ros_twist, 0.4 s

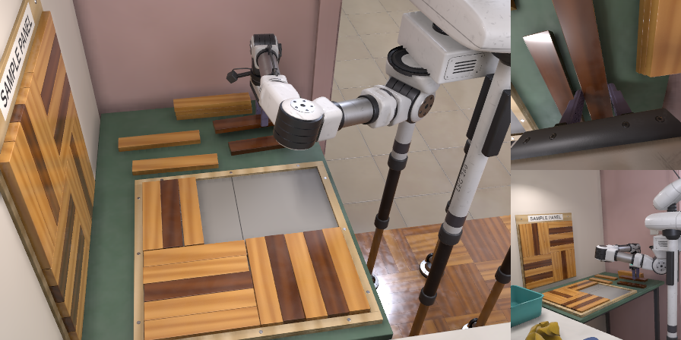R 543 -237 48, 1 0 -100, -2 -100 0, 44. Base. Camera 904 984 977, -20 -72 -67, -96 27 0

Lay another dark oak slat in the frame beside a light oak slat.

twist: {linear: {x: 0.091, y: 0.128, z: 0.011}, angular: {x: -0.03, y: -0.06, z: 0.69}}
gripper: {position: 0.035}
cmd_vel: {linear: {x: 0.000, y: 0.000}, angular: {z: 0.000}}
